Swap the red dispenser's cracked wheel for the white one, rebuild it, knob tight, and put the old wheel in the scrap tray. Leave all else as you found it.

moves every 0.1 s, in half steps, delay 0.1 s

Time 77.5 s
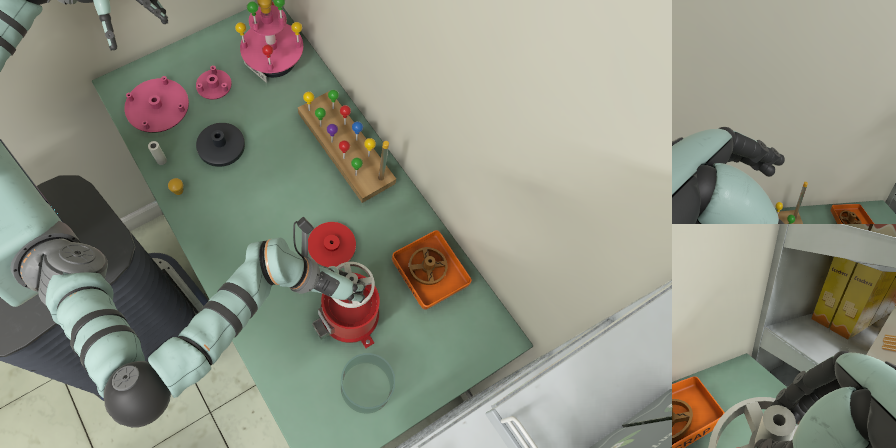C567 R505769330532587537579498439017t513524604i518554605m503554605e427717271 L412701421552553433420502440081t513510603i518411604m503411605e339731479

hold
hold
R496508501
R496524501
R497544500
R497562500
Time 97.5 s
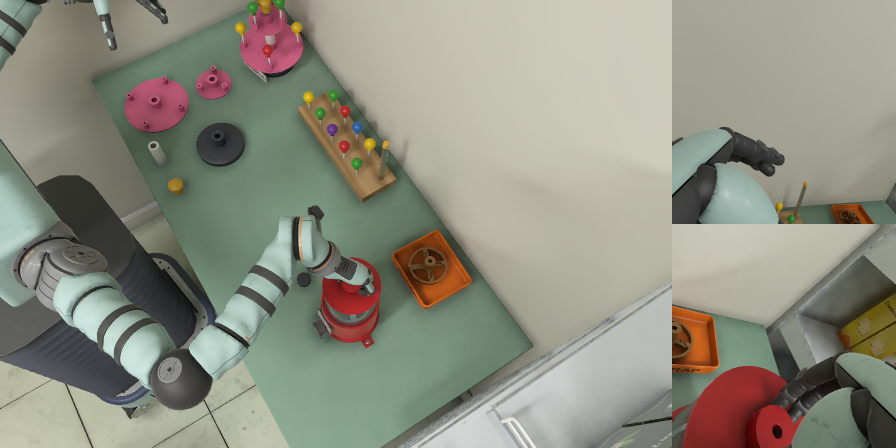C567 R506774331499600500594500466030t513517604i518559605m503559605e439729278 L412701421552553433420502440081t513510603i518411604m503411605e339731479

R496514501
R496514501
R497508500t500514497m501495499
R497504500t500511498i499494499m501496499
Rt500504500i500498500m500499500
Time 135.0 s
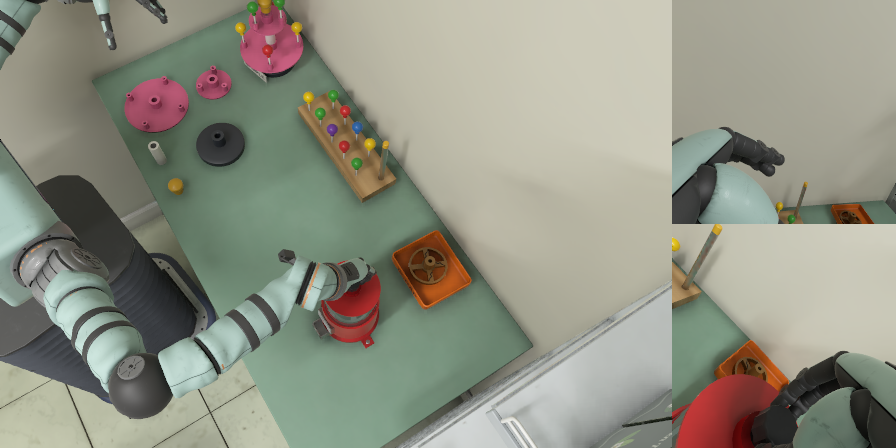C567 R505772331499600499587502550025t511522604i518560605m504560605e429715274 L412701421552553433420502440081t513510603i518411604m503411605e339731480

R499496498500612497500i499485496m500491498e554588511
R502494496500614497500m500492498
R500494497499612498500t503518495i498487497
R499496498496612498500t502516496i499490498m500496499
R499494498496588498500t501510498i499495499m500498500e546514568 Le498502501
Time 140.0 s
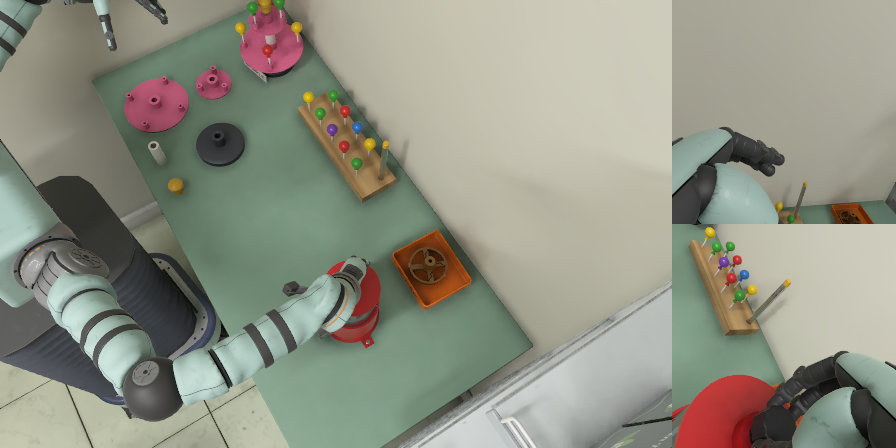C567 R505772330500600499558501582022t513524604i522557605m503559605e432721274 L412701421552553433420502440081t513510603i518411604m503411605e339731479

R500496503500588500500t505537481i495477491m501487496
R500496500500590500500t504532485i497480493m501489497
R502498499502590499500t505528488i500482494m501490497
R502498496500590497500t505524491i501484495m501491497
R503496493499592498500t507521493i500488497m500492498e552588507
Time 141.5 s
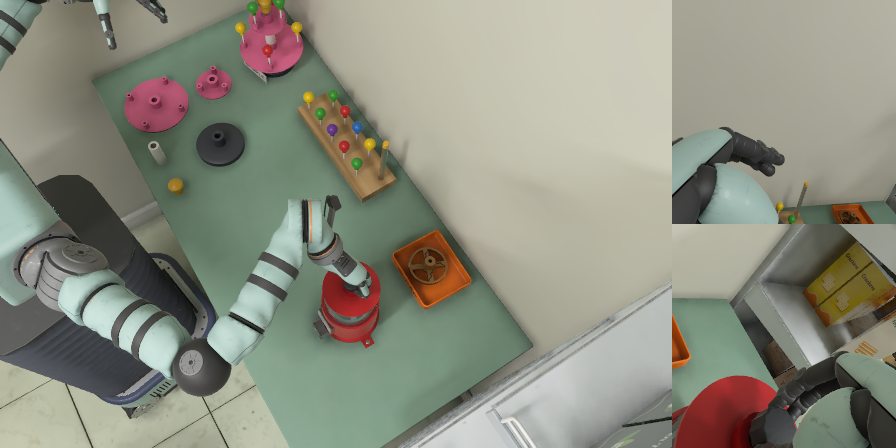C567 R506772331499600501572501431024t511522604i519557605m504559605e445736283 L412701421552553433420502440081t513510603i518411604m503411605e339731479

R497496495498518501500
hold
R494496492500502500500t511528489
hold
Rt511527490i498487496
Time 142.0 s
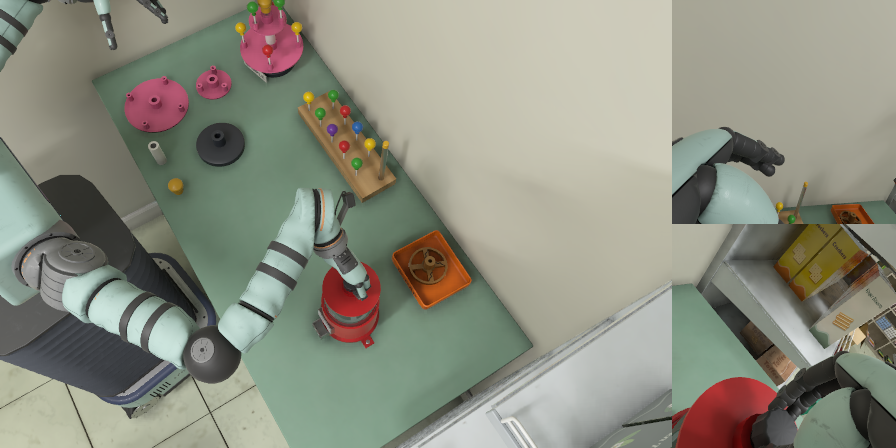C567 R506772331500600500561500421023t509522604i519556605m504559605e448737288 L412701421552553432420502440081t513510603i518411604m503411605e339731479

Rt508520494i498491497m500494498
R495496493498498501500t502506499i499497500m500498500
R495496493500486503500t500499500i500501500m500501500
R494498495500448503500t500499500i500501500m500502500
R494498495501412502500t503509499i499497500m499499500
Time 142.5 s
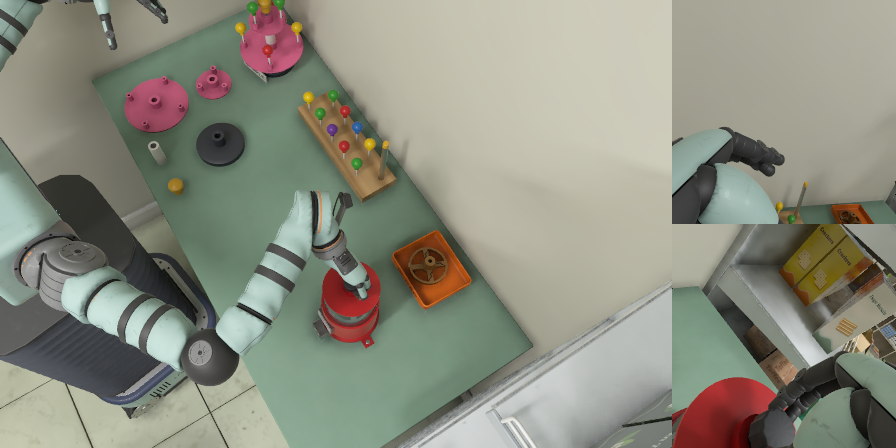C567 R506772331500600500564500423027t510519605i519557605m504560605e447737287 L412701421552553432420502440081t513510603i518411604m503411605e339731479

R495498496501394502500t503521495i499489498m499494499
R496496501500400500500t504536486i498479493m500489497
R497494502499440498500t503543477i499472487m500487495
R498496504500492500500t499538481i499474489m500491496
R498496501501550502500t496533485i501477491m501492497e537554521
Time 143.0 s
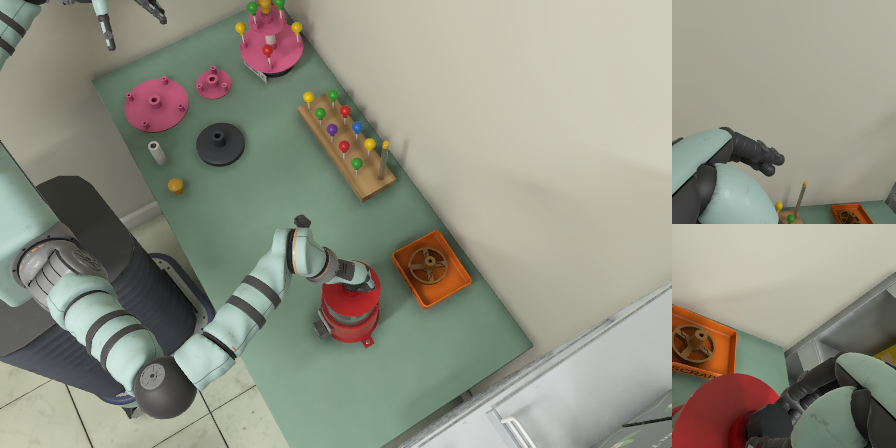C567 R505772330500600499599500489022t518522605i516559606m503556604e435725275 L412700421552553433420502440081t513510603i518411604m503411605e339731479

R500496500501578502500t494529488i498480493m501494498
R501496502499554498500t495524491i493487495m501496498
Rt500518494i497490497m501496499
R495494493t504515496i499493498m501497499
Rt505513497i499494499m501496499
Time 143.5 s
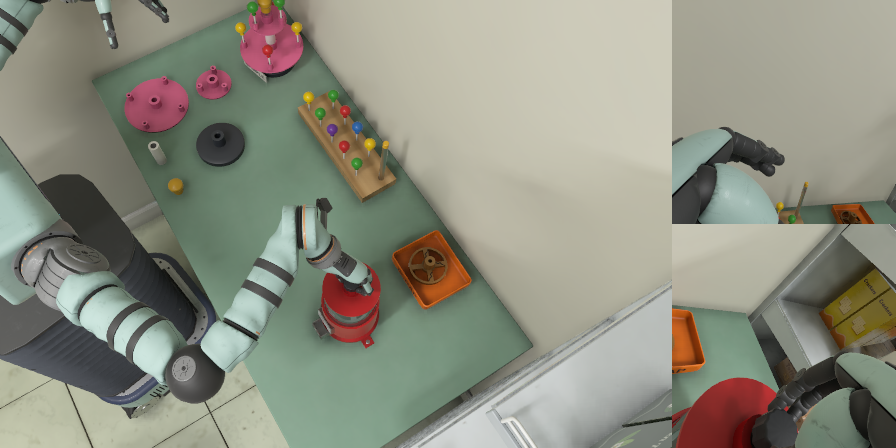C567 R506772331500600500587500451024t507521604i519556605m503559605e442735280 L412701422552553432420502440081t513510603i518411604m503411605e339731479

Rt505515497i498493498
R498496497498498501500t503513497i499494498m500497499
R496496498498488501500t500504499i500498499m500499500
R496496498500480500500t499500500i500501500m500501500
R496496498500486500500t499499500i500501500m500502500
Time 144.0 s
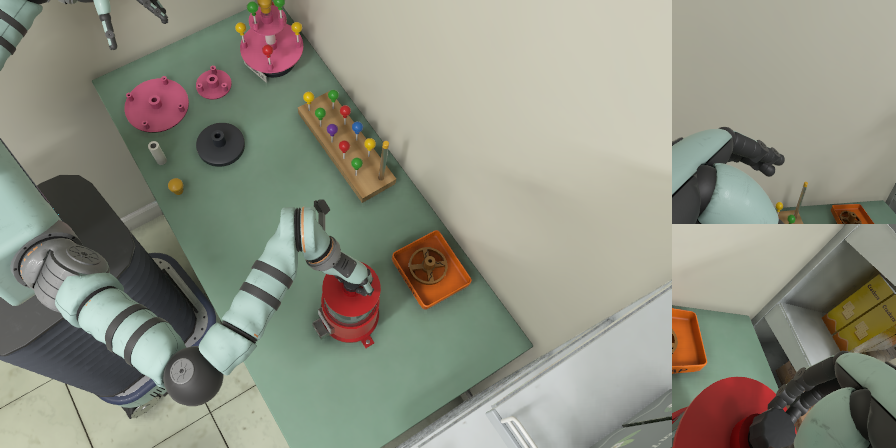C567 R506772331500600499590500456026t509520605i520557605m504559605e442735280 L412701421552553432420502440081t513510603i518411604m503411605e339731479

Rt499499499i500502500m500503500
Rt499499499i500503500m500504500
Rt500493499i500506500m500507500
Rt502492500i499507500m500507500
Rt504495500m500504500
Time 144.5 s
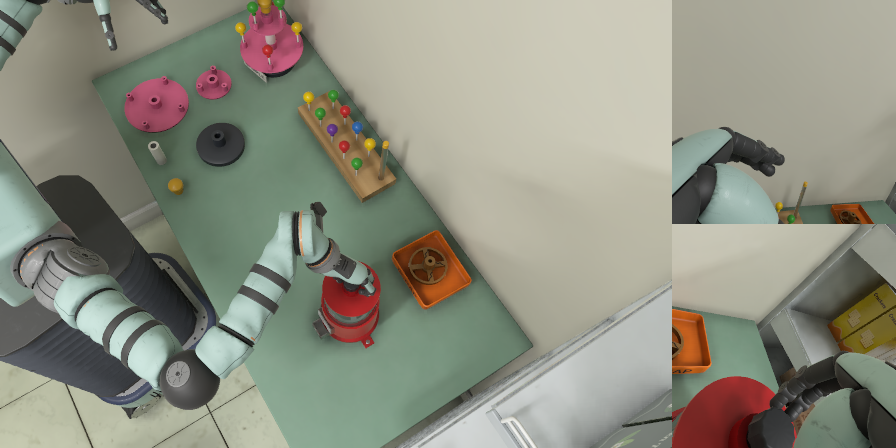C567 R506772331500600499591500459037t508514604i519562605m504565605e441734279 L412701421552553432420502440081t513510603i518411604m503411605e339731479

Ri499503500m500501500
R496494498i499502500
R496486498t501500500
R494476499t501497500i500504500m500503500
R493460500i500503500
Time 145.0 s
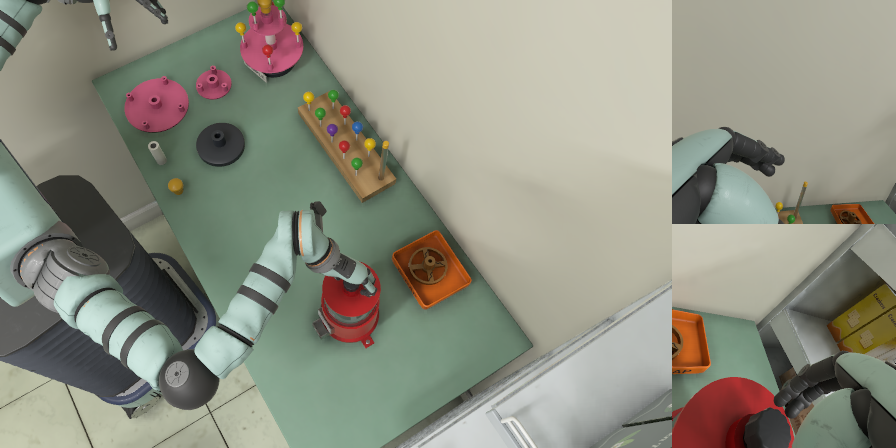C567 R506771330500600499591500459043t512511604i518567605m504567605e441733279 L412701421552553433420502440081t513510603i518411604m503411605e339731479

R487450499i500503500
R463446497t500496500i500503500m500503500
R441448495t500497500
R431452495t500496500i500504500m500504500
R435460495501500502500t500498500i500502500m500502500
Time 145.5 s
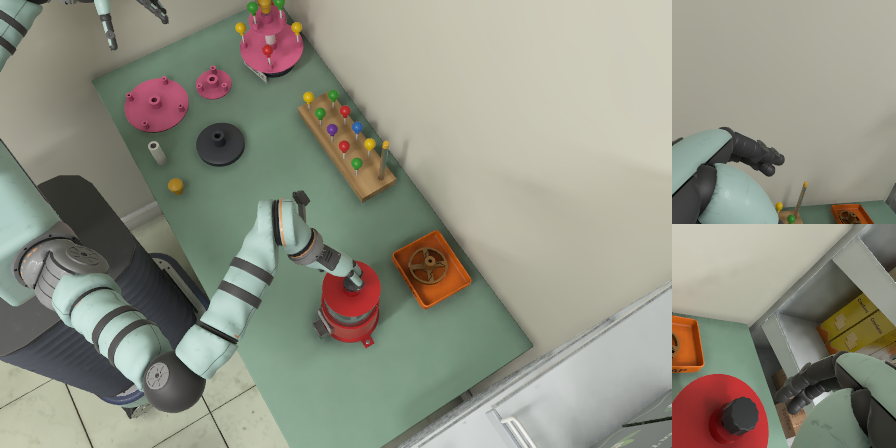C567 R497758330500600499591499460053t512507604i518572605m503572605e437726277 L412701421552553432420502440081t513510603i518411604m503411605e339731479

R451472496t500497500i500503500m500503500
R469482498
hold
R494496499
hold
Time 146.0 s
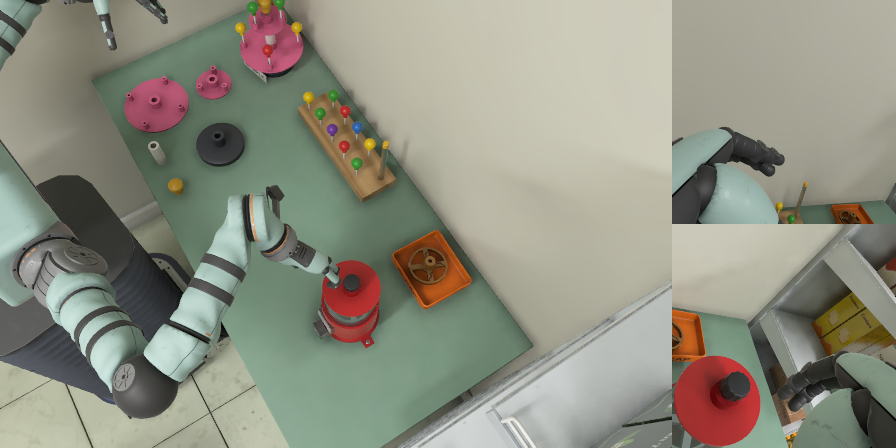C567 R488753330500600500591500460059t512504604i518575605m503575605e430716274 L412701421552553432420502440081t513510603i518411604m503411605e339731479

hold
hold
hold
R497496500
hold
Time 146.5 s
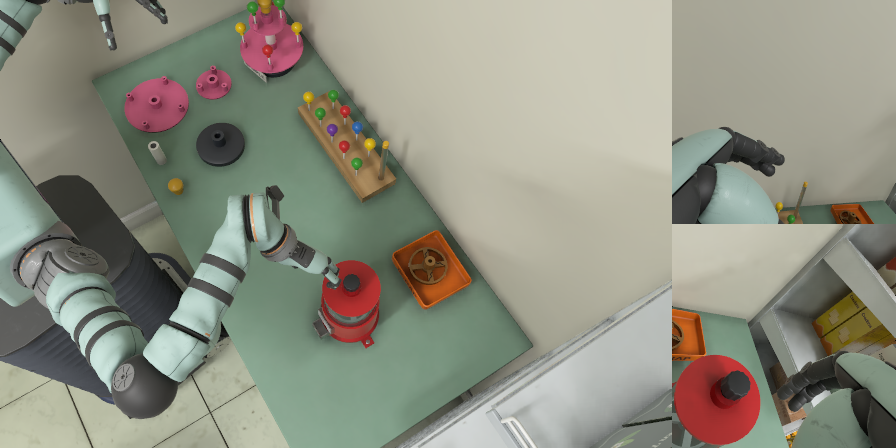C567 R488753329500600500591500460059t512503604i518575605m503575605e429716274 L412701421552553433420502440081t513510603i518411604m503411605e339731479

hold
hold
hold
hold
hold
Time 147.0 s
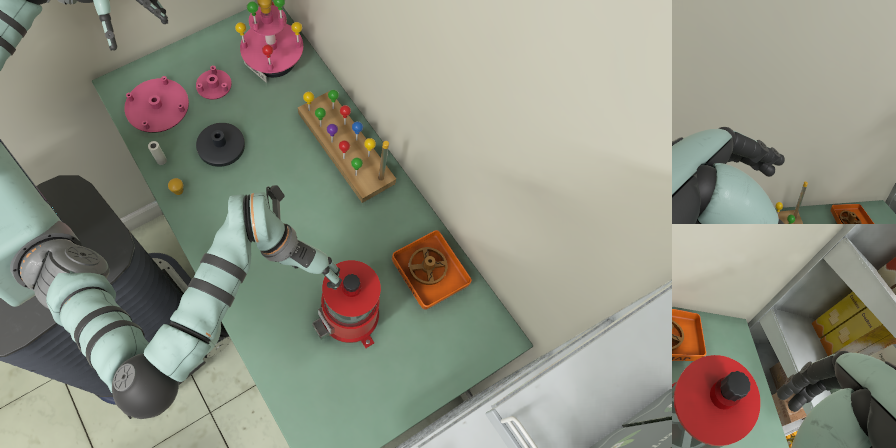C567 R488753329499600500591500459059t512503604i518575605m503575605e430716274 L412701421552553432420502440081t513510603i518411604m503411605e339731479

done
